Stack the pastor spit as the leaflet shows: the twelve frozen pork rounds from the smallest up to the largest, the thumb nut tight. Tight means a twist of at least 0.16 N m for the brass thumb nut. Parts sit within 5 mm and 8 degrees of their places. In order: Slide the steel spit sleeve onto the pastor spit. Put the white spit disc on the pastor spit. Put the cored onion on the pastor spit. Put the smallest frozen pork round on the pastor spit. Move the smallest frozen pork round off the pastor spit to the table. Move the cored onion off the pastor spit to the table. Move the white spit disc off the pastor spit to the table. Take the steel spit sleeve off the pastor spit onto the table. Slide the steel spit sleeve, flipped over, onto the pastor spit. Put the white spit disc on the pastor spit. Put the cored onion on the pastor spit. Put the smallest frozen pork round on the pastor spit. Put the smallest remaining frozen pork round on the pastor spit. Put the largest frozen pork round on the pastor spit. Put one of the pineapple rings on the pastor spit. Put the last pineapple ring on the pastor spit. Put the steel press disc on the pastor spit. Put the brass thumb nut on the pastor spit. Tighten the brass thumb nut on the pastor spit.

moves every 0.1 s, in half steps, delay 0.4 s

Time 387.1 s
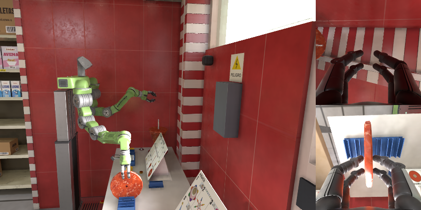C509 R451665555503600500489500599020t518482647i518518647m482518647r482482647e392610607 L490564750581526552522403514023t519519646i518480647m482480647r482520647e381598731

R497498503t500505500i500495500m500495500r500505500
R497500503
Rt500505500i500495500m500495500r500505500
Rt500501500m500499500
Rt500513494i500482492m500482492r500518492
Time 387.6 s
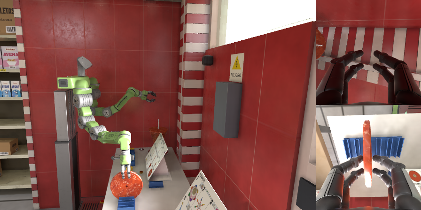C509 R451665556503600500489500599019t518482647i518518647m482518647r482483647e392610608 L490564750581526552522403514023t519519646i518480647m482480647r482520647e381598731

Rt500525486i500466479m500465479r500534479
Rt500533479i500456467m500456467r500544467
R498494501t500531480i500457468m500457468r500543468
R497484503i500457469m500457469r500542469
R497468503
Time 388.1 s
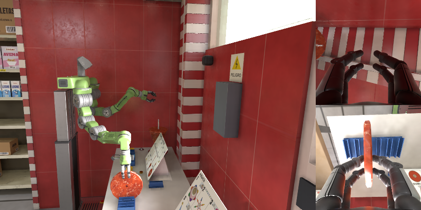C509 R451665556503600500489500599012t518486647i518514647m482514647r482486647e392610608 L490564750581526552522403514023t519519646i518480647m482480647r482520647e381598731

R501442504
R505422512502498496500
R520418530506496492500
R536424548511494488500
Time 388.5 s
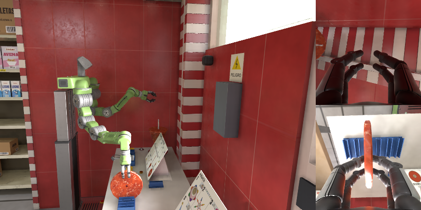C509 R451665556503600501489500599008t519489645i518512646m482512646r482488646e392610608 L490564750581526552522403514023t519519646i518480647m482480647r482520647e381598731

R546430563513494484500
R547434573516492481500
R546438582520492480500
R543444587521492482500
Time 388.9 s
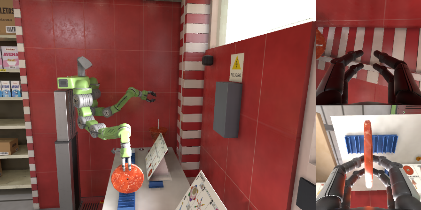C509 R453652559506600502488499599008t519489645i518513646m482512646r482488646e392605608 L490564750581526552522403514023t519519646i518480647m482480647r482520647e381598731

R538448591523492480500
R534454595523492480500
R534456598524494482500
R531460600525494484500
